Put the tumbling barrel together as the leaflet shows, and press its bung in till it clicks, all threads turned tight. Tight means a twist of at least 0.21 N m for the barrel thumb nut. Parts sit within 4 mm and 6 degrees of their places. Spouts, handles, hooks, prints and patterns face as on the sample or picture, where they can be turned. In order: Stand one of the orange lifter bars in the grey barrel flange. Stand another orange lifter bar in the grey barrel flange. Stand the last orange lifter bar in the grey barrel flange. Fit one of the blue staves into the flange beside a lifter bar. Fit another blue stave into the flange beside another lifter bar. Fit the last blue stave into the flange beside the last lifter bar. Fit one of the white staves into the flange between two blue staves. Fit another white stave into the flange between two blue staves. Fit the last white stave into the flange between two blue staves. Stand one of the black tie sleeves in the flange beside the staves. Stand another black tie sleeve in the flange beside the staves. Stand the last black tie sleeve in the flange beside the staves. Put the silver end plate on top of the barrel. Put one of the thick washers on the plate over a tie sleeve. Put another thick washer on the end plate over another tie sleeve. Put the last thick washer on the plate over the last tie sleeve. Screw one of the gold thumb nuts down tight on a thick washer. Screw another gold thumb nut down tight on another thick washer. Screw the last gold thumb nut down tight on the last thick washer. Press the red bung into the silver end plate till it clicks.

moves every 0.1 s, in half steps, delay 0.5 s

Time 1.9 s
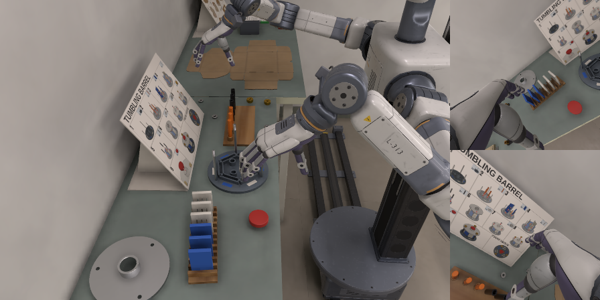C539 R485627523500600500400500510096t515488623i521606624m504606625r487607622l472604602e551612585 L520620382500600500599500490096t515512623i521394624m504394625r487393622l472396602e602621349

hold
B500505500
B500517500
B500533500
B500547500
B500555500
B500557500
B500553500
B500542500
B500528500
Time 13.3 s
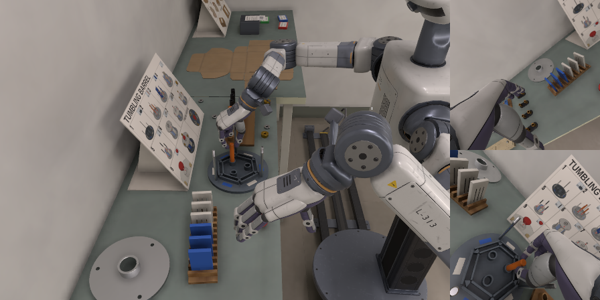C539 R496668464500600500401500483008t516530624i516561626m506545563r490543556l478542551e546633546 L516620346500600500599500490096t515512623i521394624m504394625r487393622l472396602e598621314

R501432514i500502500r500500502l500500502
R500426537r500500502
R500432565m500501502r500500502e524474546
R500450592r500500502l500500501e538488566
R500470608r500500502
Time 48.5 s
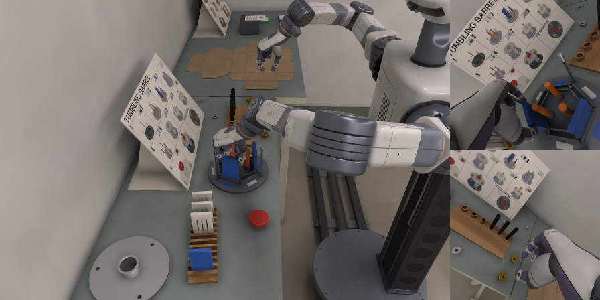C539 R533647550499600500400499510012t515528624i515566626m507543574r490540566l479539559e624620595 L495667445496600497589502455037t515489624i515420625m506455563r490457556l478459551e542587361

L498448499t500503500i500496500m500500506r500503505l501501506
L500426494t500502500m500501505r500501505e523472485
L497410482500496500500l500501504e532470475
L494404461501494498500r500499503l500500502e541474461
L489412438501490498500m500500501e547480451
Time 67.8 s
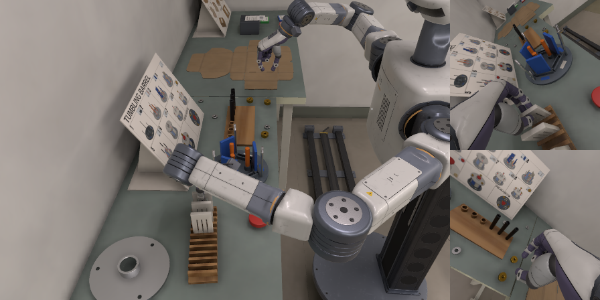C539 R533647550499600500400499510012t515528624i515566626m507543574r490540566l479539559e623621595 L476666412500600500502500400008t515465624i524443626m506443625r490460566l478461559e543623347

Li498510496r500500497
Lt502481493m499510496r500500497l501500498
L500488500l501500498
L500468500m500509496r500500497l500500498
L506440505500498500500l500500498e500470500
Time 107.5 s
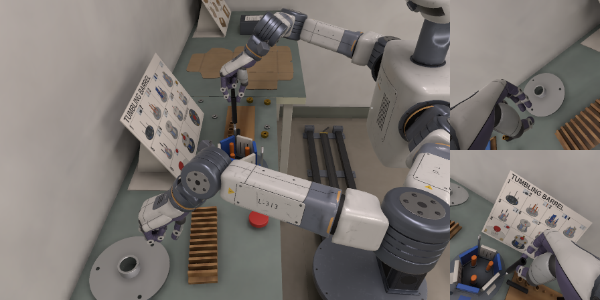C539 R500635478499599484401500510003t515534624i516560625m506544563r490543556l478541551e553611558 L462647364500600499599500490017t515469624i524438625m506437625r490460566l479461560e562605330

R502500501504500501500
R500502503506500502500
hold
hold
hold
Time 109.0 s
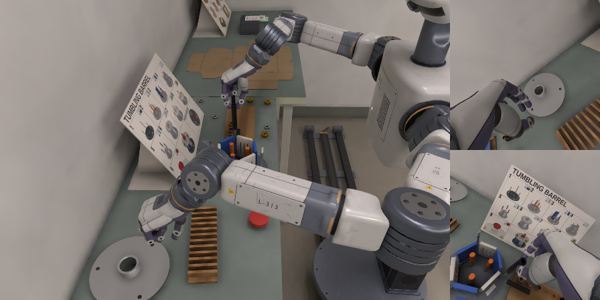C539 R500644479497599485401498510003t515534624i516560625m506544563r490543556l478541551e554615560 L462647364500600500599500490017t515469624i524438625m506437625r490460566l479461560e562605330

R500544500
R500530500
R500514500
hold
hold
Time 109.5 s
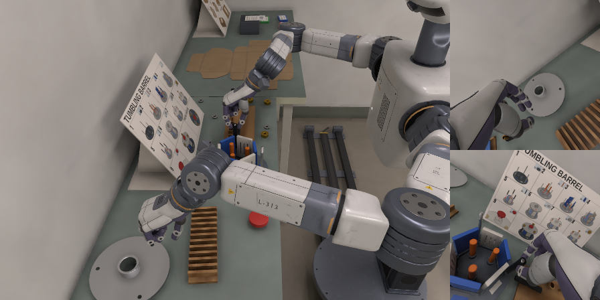C539 R500663479497599485401498510003t515534624i516559625m506544563r490543556l478541551e555625562 L462647364500600500599500490017t515469624i524438625m506437625r490460566l479461560e562605330

hold
Rt501506499i501495499
Rt501500500i500499500
Rt500498500i500502500
Rt500497500i500503500
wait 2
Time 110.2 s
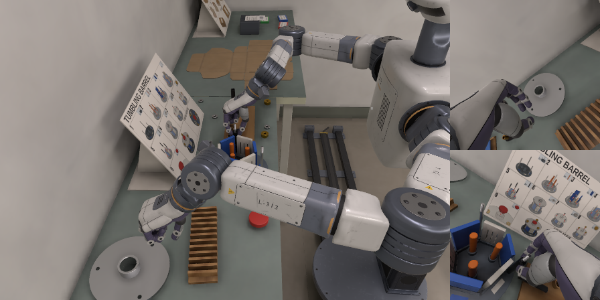C539 R500667479497599485401498510003t515534624i516559625m506544563r490543556l478541551e555627562 L462647364500600500599500490017t515469624i524438625m506437625r490460566l479461560e562605330

Rt500498500m500500502r500499502l500499501
Ri499501500m500499507r500498506l501498505
Rr500499505l500499504
Rm500500503r500499503l500499503
R500492500t500498500i500502500m500500502r500500502l500500502
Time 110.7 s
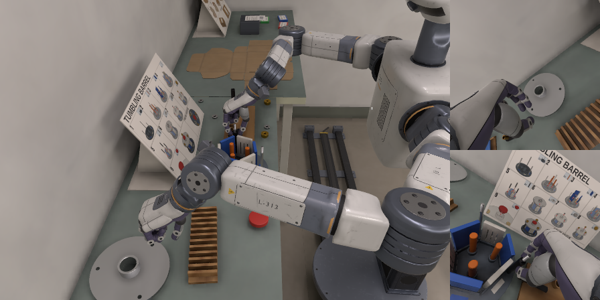C539 R500667479497599485401498510008t515531625i516563625m506544563r490543556l478541551e555627562 L462647364500600500599500490017t515469624i524438625m506437625r490460566l479461560e562605330

R500474500m500500502r500500502
R498460514500498500500t500496500i500504500r500500502
R498458540500494500500m500500502r500500502l500500502
R500468571500488500500m500500502r500500502
R501478598500484500500m500500502
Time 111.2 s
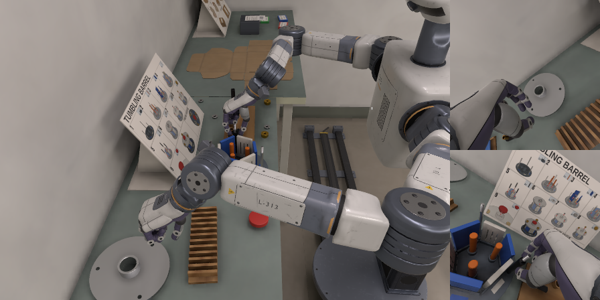C539 R500667479497599485401498510010t515529624i515564626m507544569r490541561l478540555e555627562 L462647364500600500599500490017t515469624i524438625m506437625r490460566l479461560e562605330

R500486611501482498500m500500502r500500502l501500501
R499494615500482497500r500499501
R498496611498480499500
R499498612500480500500
R499500612500482500500
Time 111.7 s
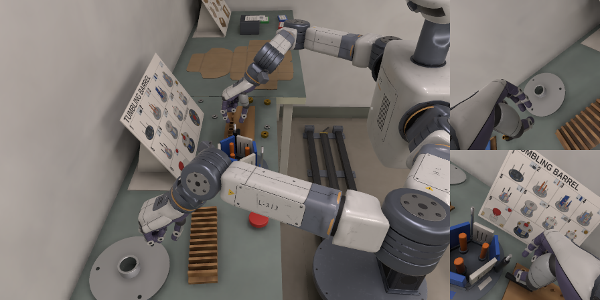C539 R500658488498599485400498505016t515525624i515569626m507543572r490541564l478540558e560624567 L462647364500600500599500490017t515469624i524438625m506437625r490460566l479461560e562605330

R501500613501482498500
R499500609501482498500
R498498604500482500500
R499500588500484500500
R500500571500488500500
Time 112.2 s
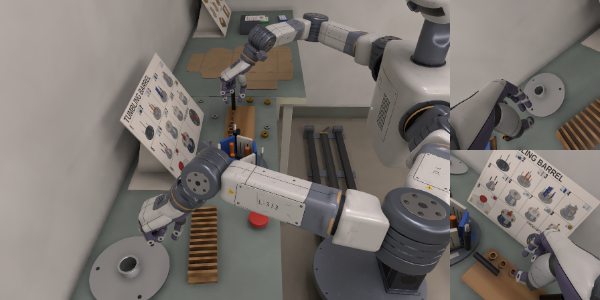C539 R500657518501599485401499487016t515525624i515569626m507543574r490540566l479539559e583624585 L462647364500600500599500490017t515469624i524438625m506437625r490460566l479461560e562605330

R500500550500492500500
R500500531500494500500
R500500516
R500500506
hold
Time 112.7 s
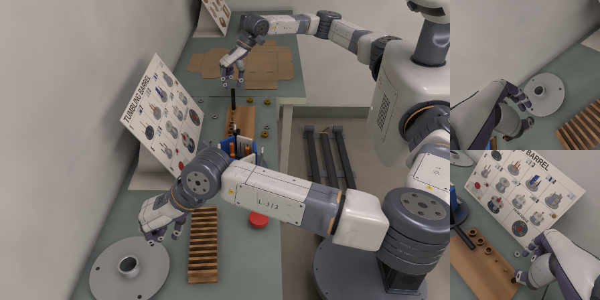C539 R500657540504599485403500474016t515525624i515569626m507543574r490540566l479539559e593625590 L462647364500600500599500490017t515469624i524438625m506437625r490460566l479461560e562605330

hold
R499516502
R499530502
R502540501
R500538500t500505500i500494500
R500534500
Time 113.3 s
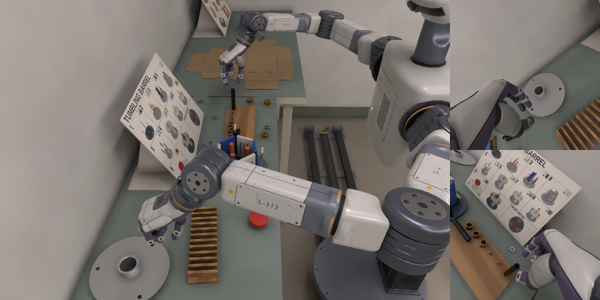C539 R500657546504599485404500471016t515525624i515569626m507543574r490540566l479539559e596625591 L462647364500600500599500490017t515469624i524438625m506437625r490460566l479461560e562605330

R500524500t500505500i500494500
R500514500t500504500i501494500
Rt500504500i501494500
Rt500504500i501494500
Rt500501499i500498499
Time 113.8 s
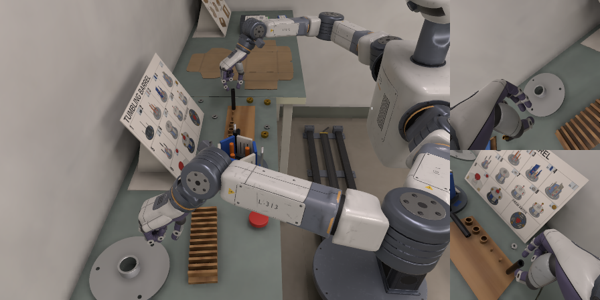C539 R500664547504599485404500471013t515527624i515566626m507543574r490540566l479539559e597626591 L462647364500600500599500490017t515469624i524438625m506437625r490460566l479461560e562605330

Rt500505499i501494498m500500499
Rt500509497i501490496m500500497r500500497l500500498
Rt501512496i502488496
Rm500500497r500500497l501500497
Rm500500497r500500497
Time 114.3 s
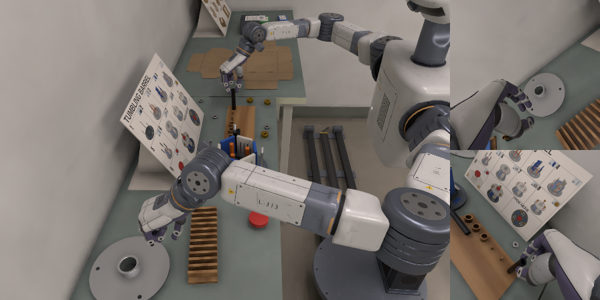C539 R500667547504599485404500471005t515532625i516560626m507543574r490540566l479539559e597627591 L462647364500600500599500490017t515469624i524438625m506437625r490460566l479461560e562605330

R500488500m500500497l501501498
R500468500m500500497r500500497l500500498
R501442496
R502420488t502511497m500500497r500500497l500500498e484472497
R506410468501496498500
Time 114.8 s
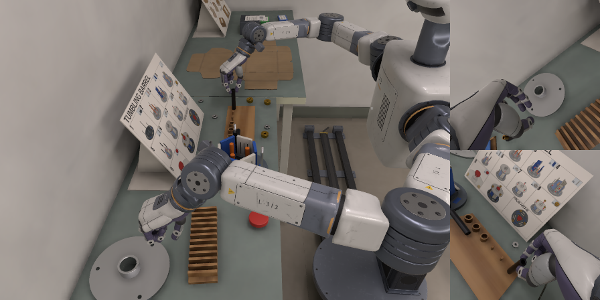C539 R500667546504599485404500471003t515533624i516558625m507543571r490540563l479540556e597627591 L462647364500600500599500490017t515469624i524438625m506437625r490460566l479461560e562605330

R511410447501494498500
R515422421500490500500m500500497r499501498l500501498
R517440406500488500500
R520458396498488499500
R521472392498488499500m500501499r500502499l500501499
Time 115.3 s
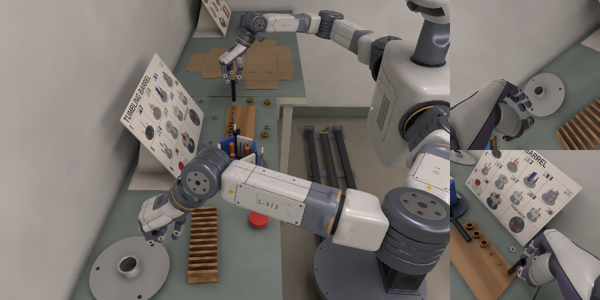C539 R500655545504599485404500471003t515533624i516558625m507544566r491540559l479540553e596625590 L462647364500600499599500490017t515469624i524438625m506437625r490460566l479461560e562605330

R521482389500488500500
R519486388500486500500e447484470
R521488386500486500500e443480465
R521490386498488499500
R522490385500488500500
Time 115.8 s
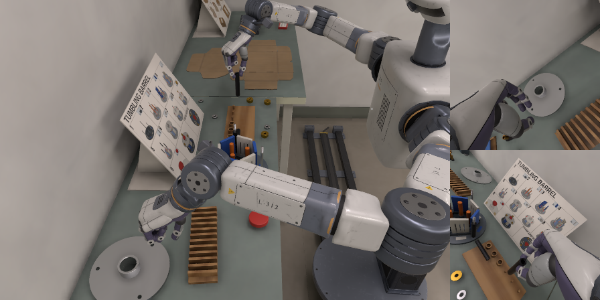C539 R504639524506599486407500463003t515533624i516558625m507544563r490541557l478541551e587619587 L462647364500600499599500490017t515469624i524438625m506437625r490460566l479461560e562605330

R521488386500488500500
R522488388500486500500
R522490388498486499500
R522490388498486499500
R521488386497488500500e443476428
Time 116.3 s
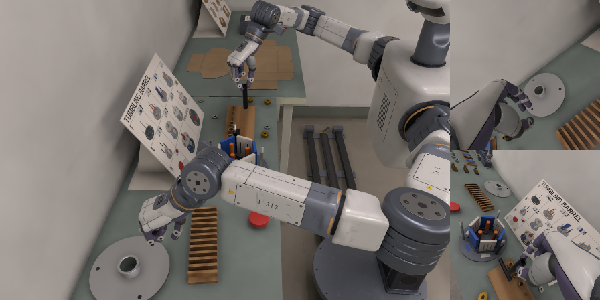C539 R509636496508599487412500453004t515533624i516558625m507545563r490542556l478542551e574616580 L462647364500600499599500490017t515469624i524438625m506437625r490460566l479461560e562605330

R520490393499488502500e450474429
R518490402500488500500
R515496421500490500500
R511504444
R506512471
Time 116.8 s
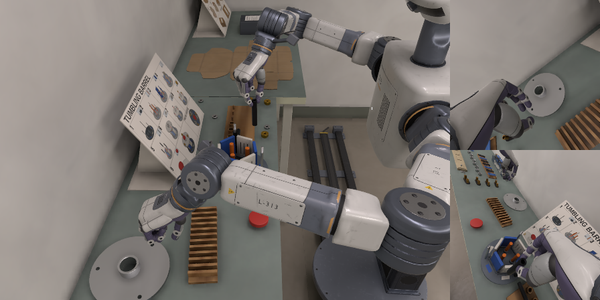C539 R515633466509599488418501442004t515533624i516558625m507545563r490542556l478542551e555611561 L462647364500600499599500490017t515469624i524438625m506437625r490460566l479461560e562605330

R503516490
R501514498
hold
R500502500500498500500
R500500500t503511497r500501500
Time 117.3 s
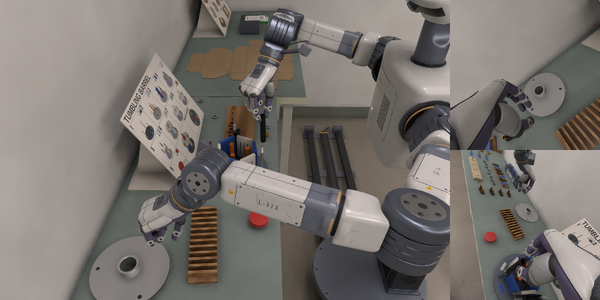C539 R519633448510599489422501437004t515533624i516558625m507545563r490542556l478542551e548608548 L462647364500600500599500490017t515469624i524438625m506437625r490460566l479461560e562605330

hold
hold
R499500502496500502500
R499502504493500502500
hold
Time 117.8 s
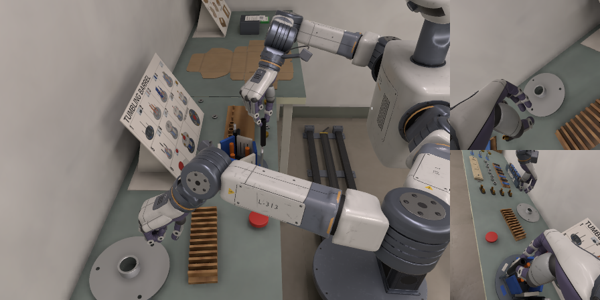C539 R519635448510599489423501437004t515533624i516558625m507545563r490542556l478542551e548609548 L462647364500600500599500490017t515469624i524438625m506437625r490460566l479461560e562605330

hold
hold
hold
R498500499500500503500
hold
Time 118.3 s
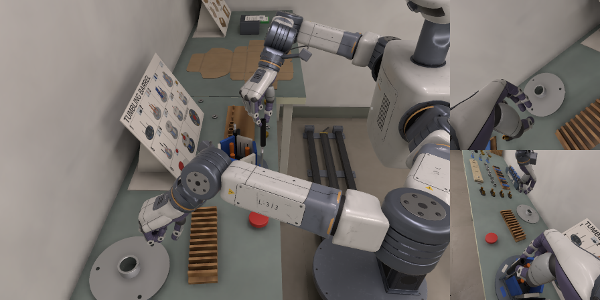C539 R519635448509599486423498437004t517533624i516558625m507545563r490543556l478542551e548610550 L462647364500600500599500490017t515469624i524438625m506437625r490460566l479461560e562605330

hold
R500498500499500502500
hold
hold
hold
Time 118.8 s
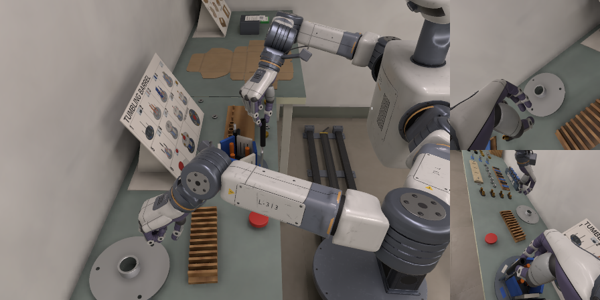C539 R519636448508599486423497436004t517533624i516558625m507545563r490543556l478542551e548610550 L462647364500600500599500490017t515469624i524438625m506437625r490460566l479461560e562605330

R500512500
R500524500502500501500t500511497
R500536500
R500542500
R500558500
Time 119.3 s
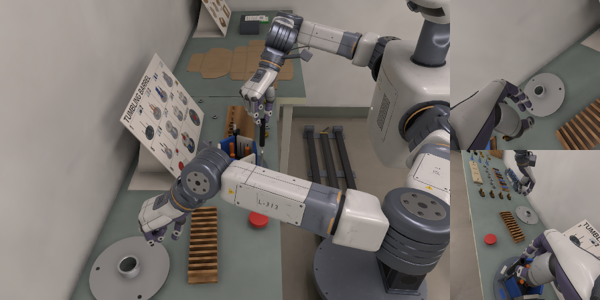C539 R518635448507599485423496436004t517533624i516558625m507545563r490543556l478542551e548610550 L462647364500600500599500490017t515469624i524438625m506437625r490460566l479461560e562605330

R500572500
R500580500
R500582500
R500572500
R500558500
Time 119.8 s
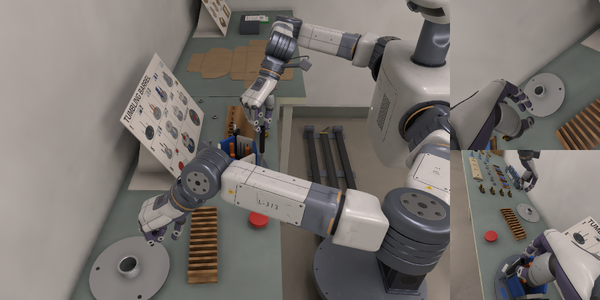C539 R518645448507599486423496436004t516533624i516558625m507545563r490543556l478542551e548615551 L462647364500600500599500490017t515469624i524438625m506437625r490460566l479461560e562605330

R500544500
R499530502
R500516500
R500504500
hold
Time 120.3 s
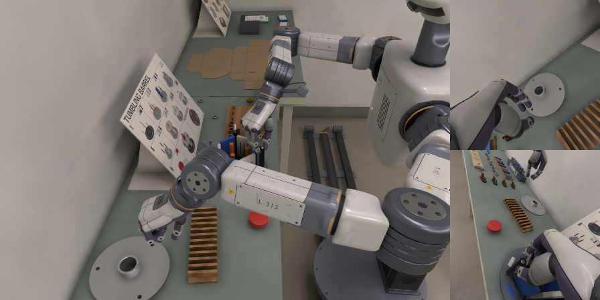C539 R518661448507599486423496436004t516533624i516558625m507545563r490543556l478542551e549624552 L462647364500600500599500490017t515469624i524438625m506437625r490460566l479461560e562605330

hold
Rt501506498i501494498
Rt499500500i500499500
Rt500498500i500502500
Rt500496500i499504500
hold
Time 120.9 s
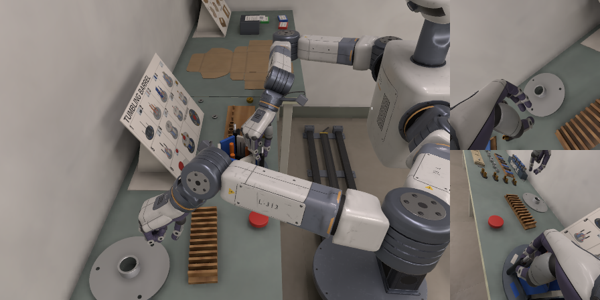C539 R518667448507599486423496436004t516533624i516558625m507545563r490543556l478542551e549628553 L462647364500600500599500490017t515469624i524438625m506437625r490460566l479461560e562605330

Rt500498500
Rt500501500i500502500m500499505r500498503l500498504
Rt500501500i500502500m500499504r500497504l500499503
R500490500t500499500i500503500m499499508r500498506l501498506
R500472500l500499503
R495454512503506500500t499497500i499502500l500500503
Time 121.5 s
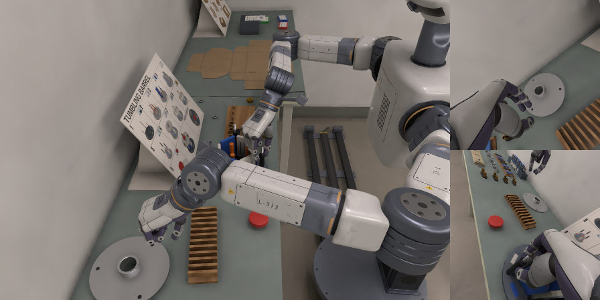C539 R518667448507599486423496436010t515529624i516562626m507545563r490543556l478542551e549628553 L462647364500600500599500490017t515469624i524438625m506437625r490460566l479461560e562605330

R487448531507518498500m500500502r500500502l500500502
R477452552511530499500t500499500m500500502r500500502
R474462562513536500500m500500502r500500502
R471472565514538499500m500500502r500500502l501500501
R471476568514540499500m500501502
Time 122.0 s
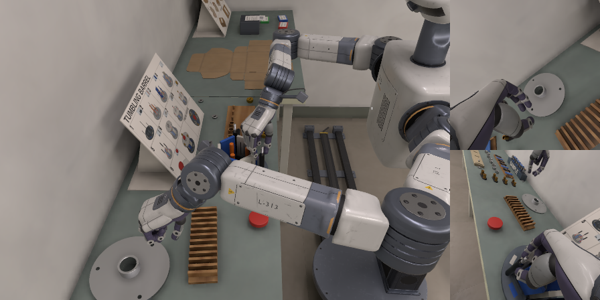C539 R518662449507599486422496437012t515528624i516566626m506543571r490541562l478540557e549625553 L462647364500600500599500490017t515469624i524438625m506437625r490460566l479461560e562605330

R469480568514540502500l500500501
R471480568514540502500r500500501
R471482568513540503500
R470482566513540503500e509468505
R471498565515538504500
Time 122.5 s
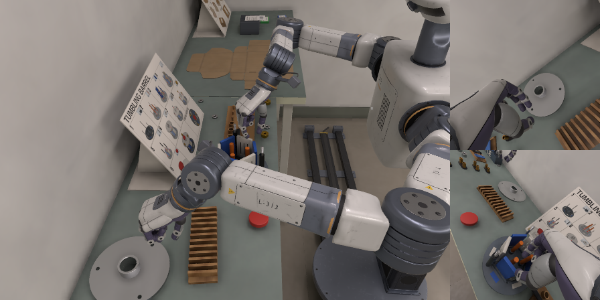C539 R512653463505600494407502462013t515527624i515567626m506543574r490540565l479539559e551616556 L462647364500600500599500490017t515469624i524438625m506437625r490460566l479461560e562605330

R472522563515536504500
R478558550510528503500
R487588528506516502500
R495602509502506501500
R500594500
